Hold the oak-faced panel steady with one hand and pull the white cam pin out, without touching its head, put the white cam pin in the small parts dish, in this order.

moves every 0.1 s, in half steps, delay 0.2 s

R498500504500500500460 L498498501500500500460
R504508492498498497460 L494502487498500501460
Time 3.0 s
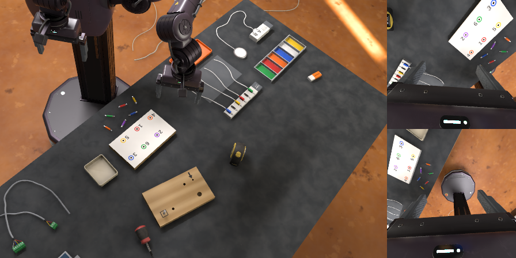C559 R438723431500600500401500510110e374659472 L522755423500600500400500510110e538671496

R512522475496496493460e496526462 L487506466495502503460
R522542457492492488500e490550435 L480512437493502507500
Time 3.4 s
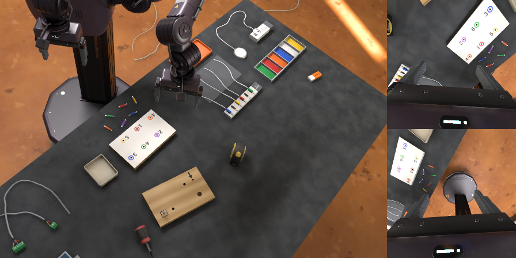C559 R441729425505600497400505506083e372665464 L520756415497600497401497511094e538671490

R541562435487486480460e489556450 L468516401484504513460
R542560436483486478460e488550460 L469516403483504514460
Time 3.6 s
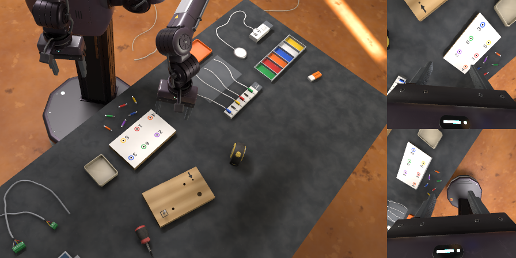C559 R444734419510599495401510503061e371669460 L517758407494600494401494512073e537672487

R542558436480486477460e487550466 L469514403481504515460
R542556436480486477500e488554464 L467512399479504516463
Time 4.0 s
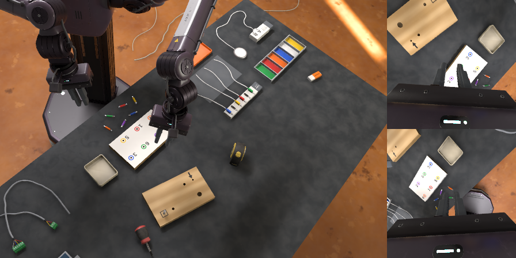C559 R455750403529594484404527489000e368683448 L510763381481596481403484517008e535678470

R537540444477486477500 L470506407471506522500
R536530450476486478500 L475500423469506523500
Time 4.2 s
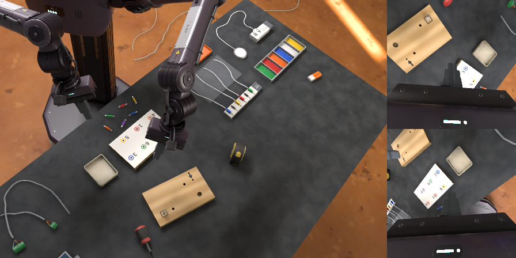C559 R460755395538590479408535480000e366691444 L507764370474593473404479521000e535681465

R535524458476486478500 L481494446471506522500
R531518463475486476500 L487490466476504518500
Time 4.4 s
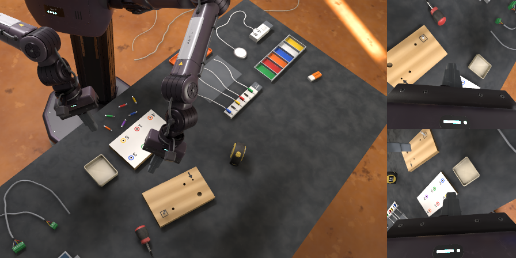C559 R464759389547584474413540473000e365696442 L504765361466587465407473525000e537686462

R528512467475486476500 L491490479480502513500
R522506471474488479500 L493494490487502509500
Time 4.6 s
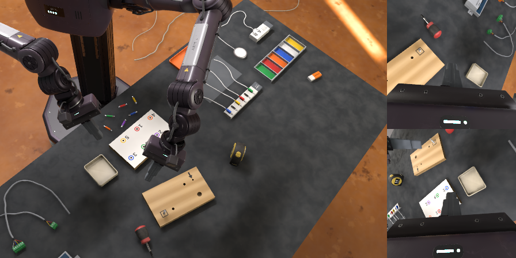C559 R468762385555577469418544464000e362701441 L503764356459581458409469529000e540690463

R519500478475490481500
R516496485480492484500e491524497
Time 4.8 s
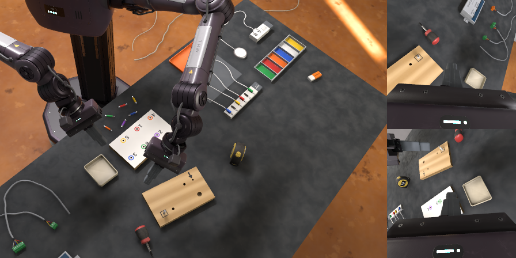C559 R471763381563569465423547456000e360705440 L502764355456577454411468532000e541692464

R514494488485494488500e501514497
R510494493490496492500
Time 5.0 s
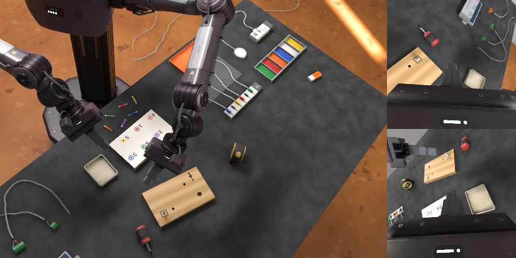C559 R473763379568563462428548450000e359708440 L502764355455577454411468532000e542692464

L499496503
hold
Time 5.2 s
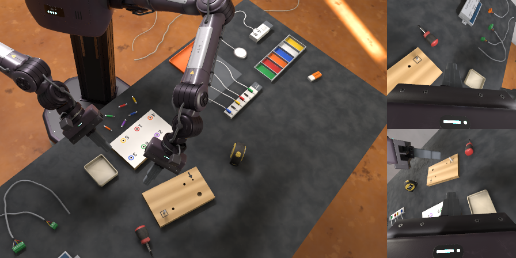C559 R474762378570559460430548447000e359708440 L502764355455577454411468532000e542693464

hold
hold
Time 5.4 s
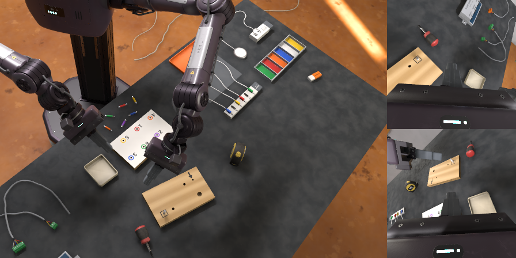C559 R474762378571559460430548447000e358708440 L502764355455577454411468532000e542692464

hold
L498498504
R499496506 L497496507
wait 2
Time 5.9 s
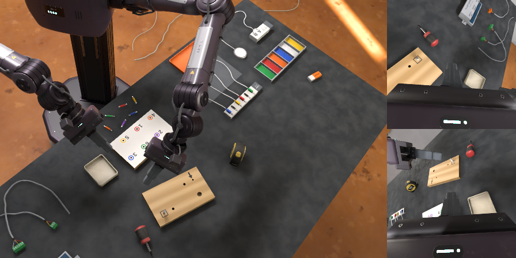C559 R474762378571559460430548447000e358708440 L502764355455577454411468532000e542692464

hold
R497500502
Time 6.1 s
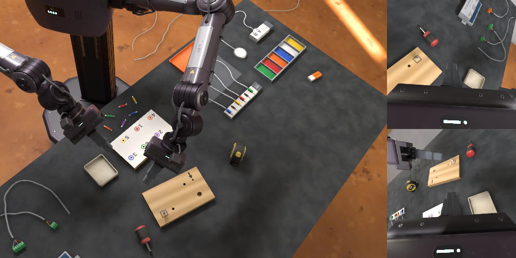C559 R474762378571559460430548447000e358708440 L502764355455577454411468532000e542692464

R497508502e504512499 L498506504e496508493
R498524504e506528498 L498522504e496524493
R499540503e506542498 L497538502e494538492
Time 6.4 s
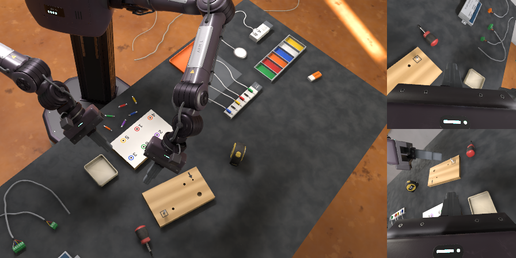C559 R474762378571559460430548447000e358709440 L502764355455577454411468532000e542693464

R499548503e506548498 L498548501e496546491
R498548501e503550498 L499548503e497546492
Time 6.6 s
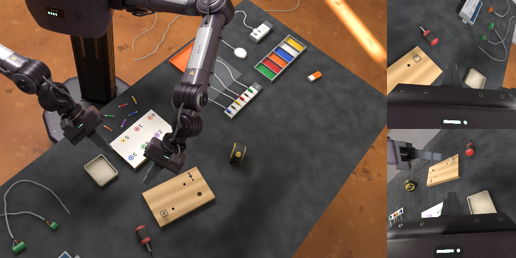C559 R474766378570559460430548447000e358713440 L502767355455577454411468532000e542697464

R497542502e503546498 L499542503e498542494
R498534504e504540499 L498534504e496538493
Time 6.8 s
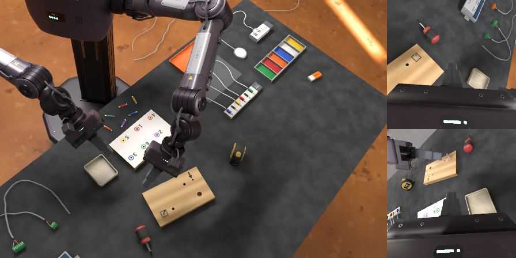C559 R474772378570559460430548447000e358719440 L502773355455577454411468532000e542702464

R498522504e504534499 L498522504e495536496
hold
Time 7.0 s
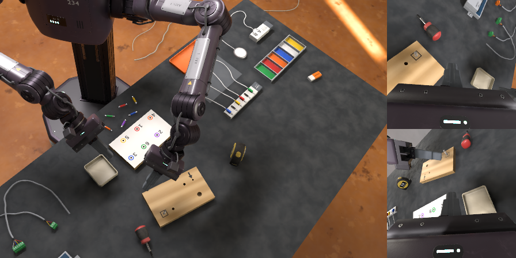C559 R474777378571559460430548447000e358723440 L502778355455577454411468532000e542706464

hold
hold
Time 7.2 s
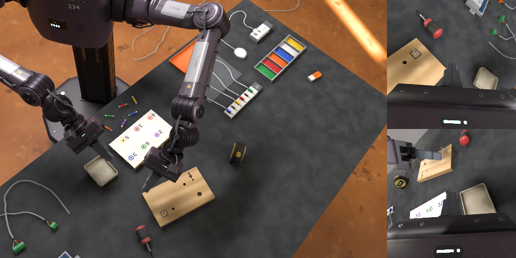C559 R474779378571559460430548447000e358725440 L502781355455577454411468532000e542709464

hold
hold
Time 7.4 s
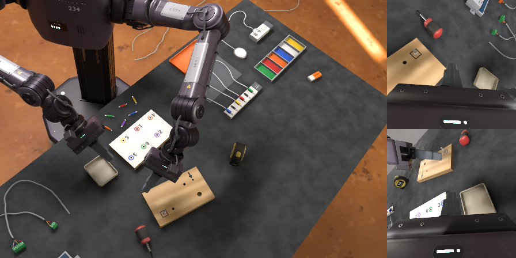C559 R474778378571559460430548447000e358725440 L502780355455577453411468532000e542709464

L500512500
L502526499
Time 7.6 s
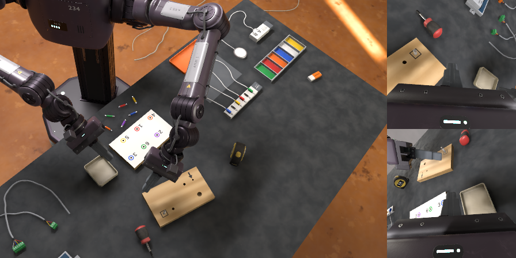C559 R474779378571559460430548447000e358725440 L502780355455577454411468532000e542709464

L503532501
L501532502
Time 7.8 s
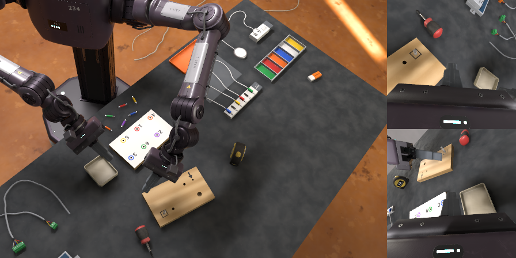C559 R474779378571559460430548447000e358725440 L502782355455577454411468532000e542710463

L498526501
L499520503
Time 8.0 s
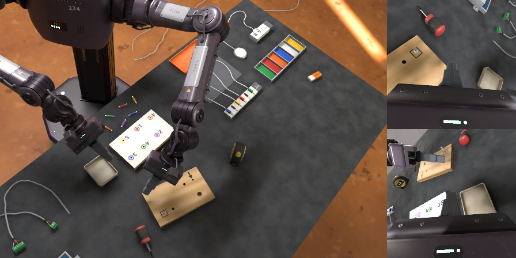C559 R474779378571559460430548447000e358725440 L502786354455577454411468532000e542711462

L499516506502500499500
L500518507
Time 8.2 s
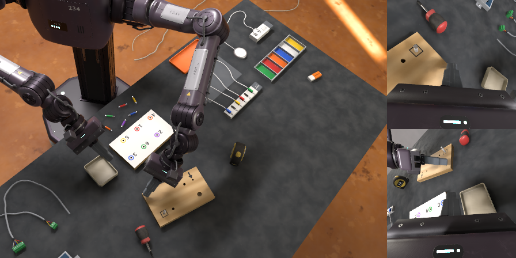C559 R474779378571559460430548447000e358725440 L502789354455577454411468532000e542712462

L500518507503500498500
L501524512506500498500
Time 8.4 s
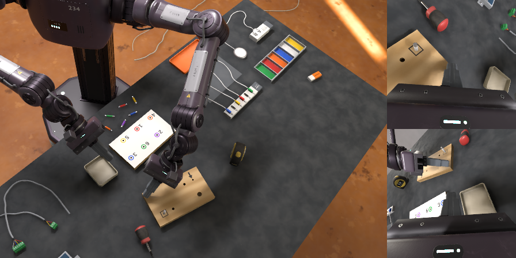C559 R474779378571559460430548447000e358725440 L503790355456577454411468532000e542712462

L498528523506504498500
L491528537507510500500
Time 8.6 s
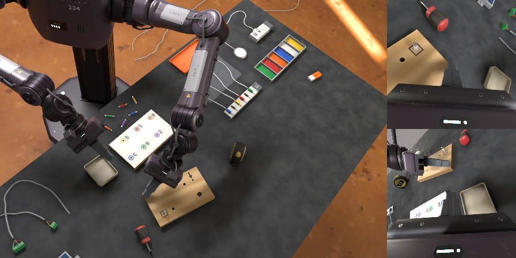C559 R474778379571559460430548447000e358725440 L503790355456577454411468532000e541712461

L485528550509516499500
L479528555509520499500
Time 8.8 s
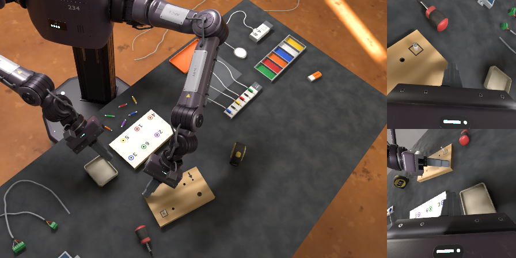C559 R474779378571559460430548447000e358725440 L502790356455577455412468534000e542712463

L475528560509524499500
L477526559507524500500
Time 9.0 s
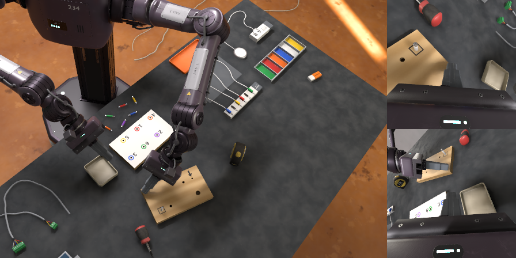C559 R474779379571559460430548447000e358725440 L500790360452577458414468540000e543712464

L483526550509518499500
L489526538509514499500
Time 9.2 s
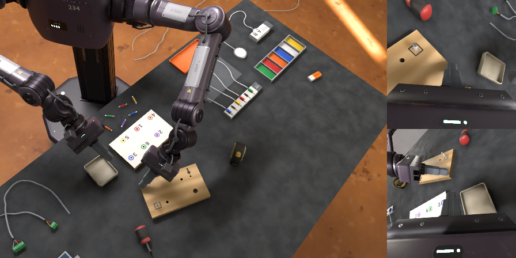C559 R474779379571559460430548447000e358725440 L498790365448577462418468547000e545712466

L494526528
hold
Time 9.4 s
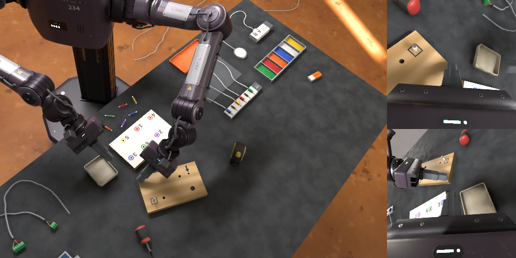C559 R474779379571559460430548447000e358725440 L496790368446577465421468552000e545712467

hold
hold
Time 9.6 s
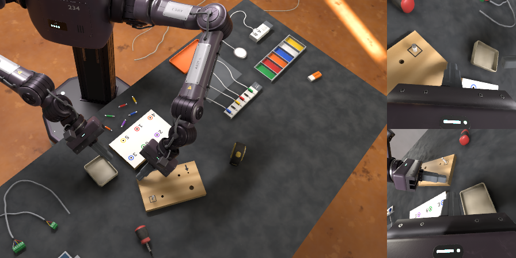C559 R474779378571559460430548447000e358725440 L496790369445576466422468553000e545712467

L498512511504502499500
L499498503502502499500
L498484501
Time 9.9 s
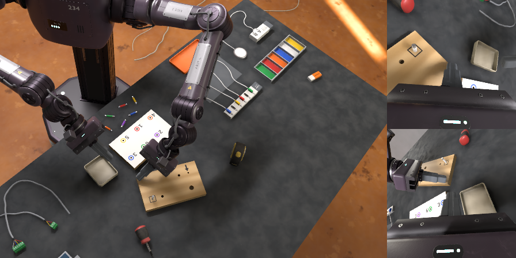C559 R474779378571559460430548447000e358725440 L496790369445576466422468554000e545712468

L498470501
L498452504500500500500
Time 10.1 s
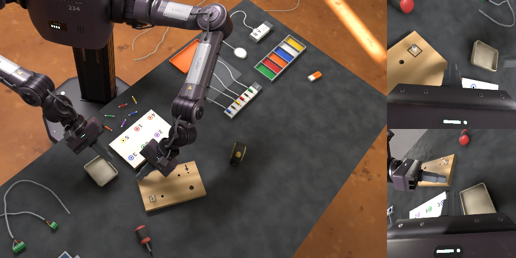C559 R474779378571559460430548447000e358725440 L496789369445577466422468554000e545711468

R499496503 L502444503500500500530
R511490498 L516456502496502498500
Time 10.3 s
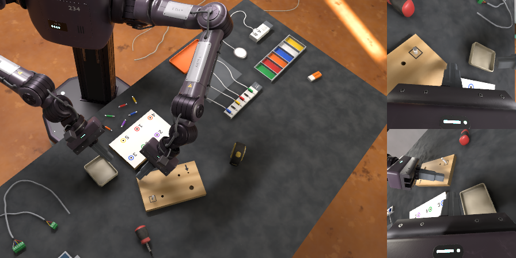C559 R474779378571559460430548447000e358725440 L496785369445577466422468554000e545710469

R525484491 L535472498491504497500
R541480485 L558476493485508496500
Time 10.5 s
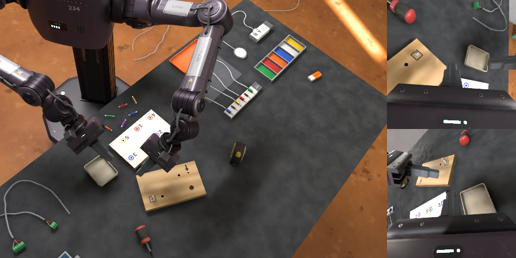C559 R475778378571559460430548447000e358725440 L497780369445577466422469554000e545709470

R553480482 L572474489480510492500
R556488480 L565482486477512491500
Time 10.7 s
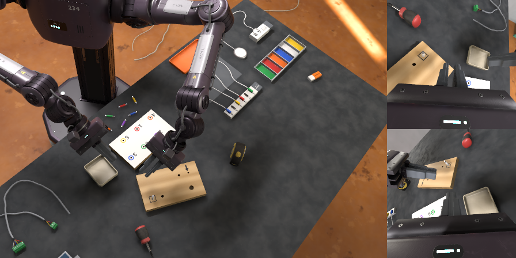C559 R480776376571559460430548447000e364725439 L504777368446575463423474558026e546708472

R554500476e572508500 L549496484476512489500
R548514478e575512501 L528512481478510488500
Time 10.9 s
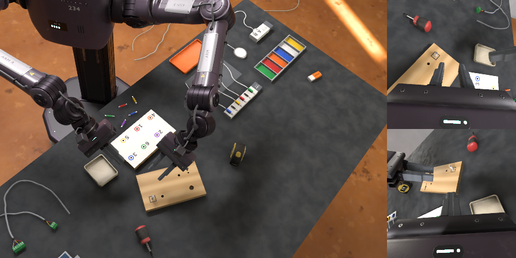C559 R487774373570559461430548447000e372725438 L512775366447574459425481564030e547709474

R542522480 L511522481478510488500
R531526485 L500526481484508491500
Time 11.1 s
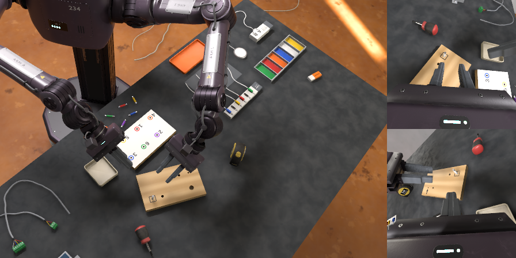C559 R492776371570559461430548447000e379726439 L516776363448572455427490568030e547710474

R521522491 L493526486489504495500
R508512497 L491514494
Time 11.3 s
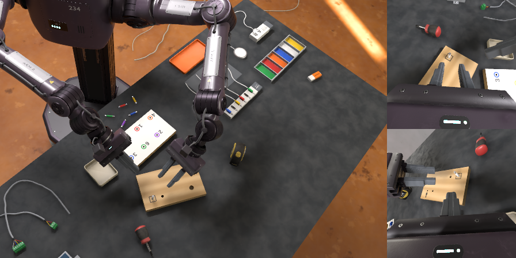C559 R496779368570559461430548447000e385728439 L516780361449571452430497571030e547711473

hold
hold
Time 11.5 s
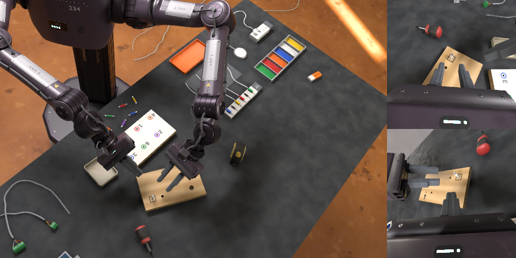C559 R498781368571559461430548447000e387730439 L515782360449571451430500572030e547712472

hold
hold
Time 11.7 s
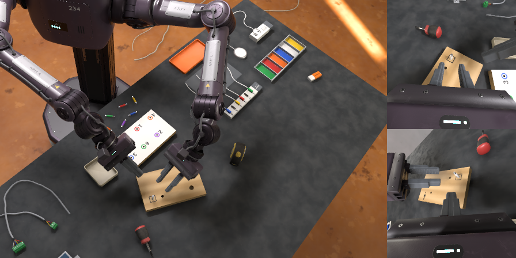C559 R498781368571559460430548447000e387730439 L515781360449571451430500572030e547712472

hold
hold
R497498502
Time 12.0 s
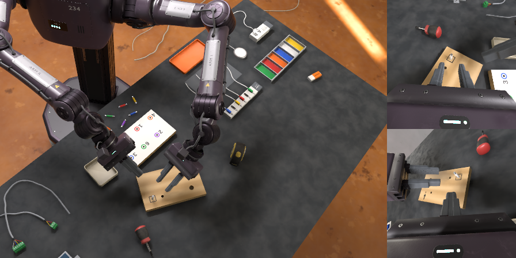C559 R498781368571559460430548447000e387730439 L515782360449571451430500571030e547712472

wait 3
R504510499 L493506497
R509520496 L488514493
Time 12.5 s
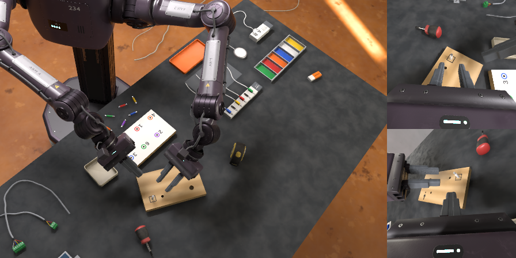C559 R498781368571559460430548447000e387730439 L515782360449571451430500571030e547712472

R509528496 L486518490
R508532497 L485516488
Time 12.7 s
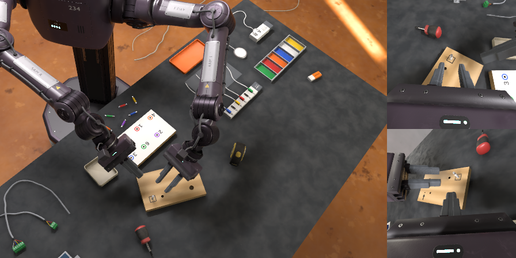C559 R499783367570559460430548447000e389732439 L514783359449571451430500571030e547712470

R503524501 L482516488
R498518504 L482518488
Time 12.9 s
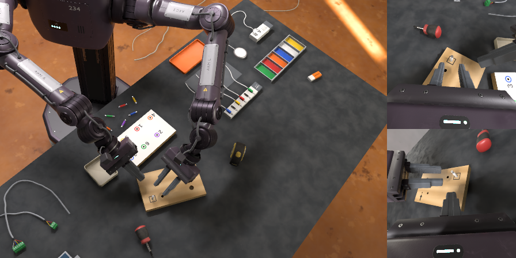C559 R500787366571559460430548447000e391734440 L513786357449571451430500571030e546713468

R494518506501498502500 L484516491
R493524512504498502500 L487512494
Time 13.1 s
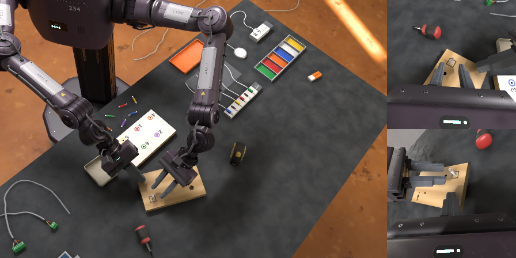C559 R500789366571559460430548447000e391735440 L511787356449571451430500572030e545713467

R493530514505500504500 L491508494
R491540516507500507500 L495506496
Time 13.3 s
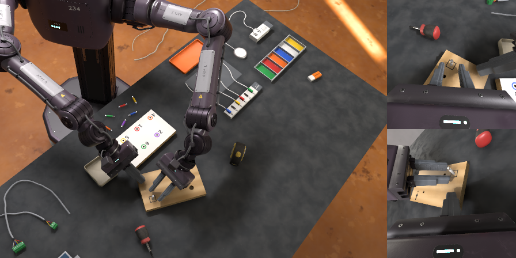C559 R500790366571558461431549447000e391736440 L509789354449571451430500572030e544714464

R492542517 L496502498
hold
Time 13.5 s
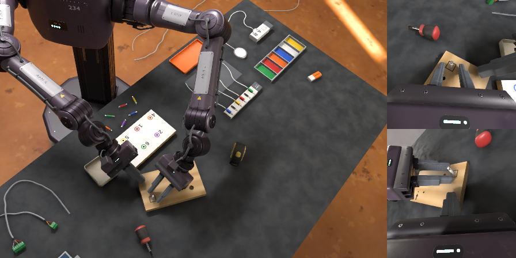C559 R500790366571558460431549447000e391737440 L509790354449571451430500571030e544714463

hold
hold
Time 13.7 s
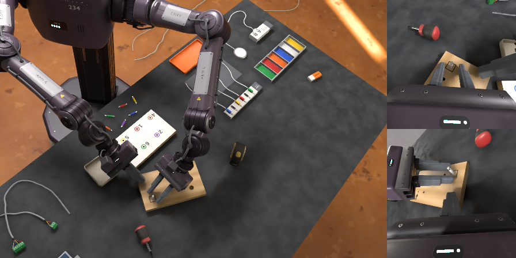C559 R500790366571558460431549447000e391737440 L509790354449571451430500571030e544714463

hold
hold
L500500500
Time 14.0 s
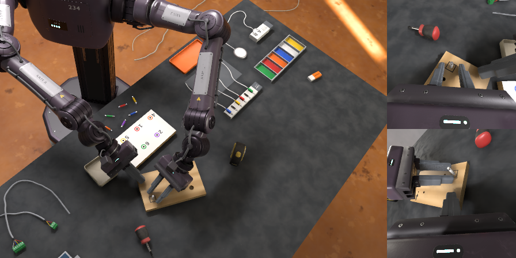C559 R500790366572557460431549447000e391737440 L509791353449571451430500571030e543714463

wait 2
L498498501499500498470
hold
R491542518 L500498500500500500500
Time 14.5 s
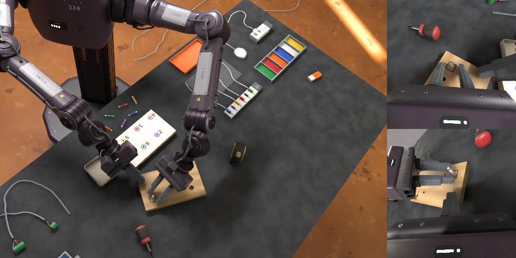C559 R500790366572557460431549447000e391737440 L509791353449571450430500571030e543714463

hold
hold
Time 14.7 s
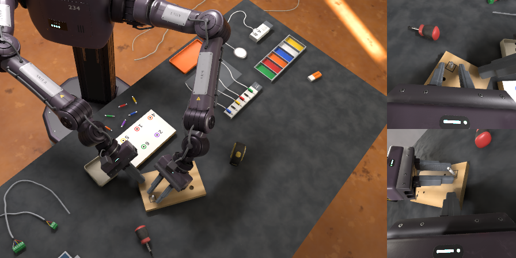C559 R500790366572557460431549447000e390737440 L509791354450571450430501571019e543714463

hold
hold
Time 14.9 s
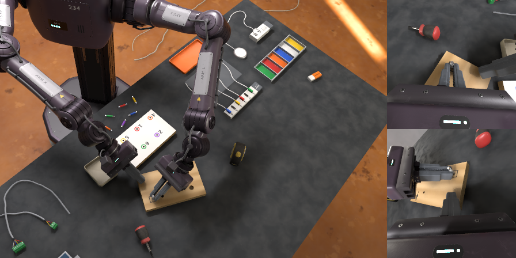C559 R500790366572557460431549447000e390737439 L509791353449571450430500571006e543714463

L498494501
L498490501
L498484501
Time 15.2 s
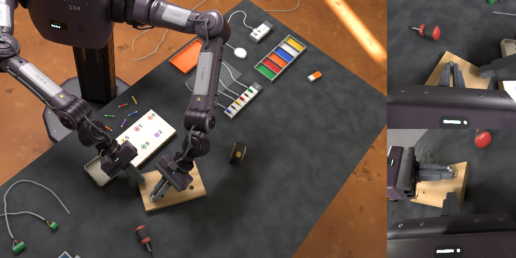C559 R500790366572557460431549447000e390737439 L509791353450571450430500571006e543714463

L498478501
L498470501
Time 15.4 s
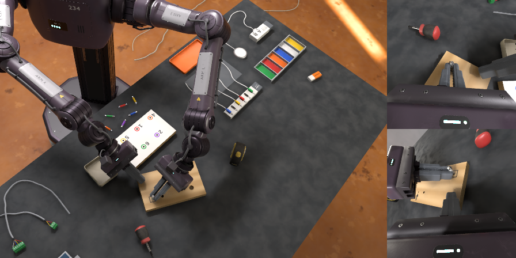C559 R500790366572557460431549447000e390737439 L509790353450571451430500571006e543714463

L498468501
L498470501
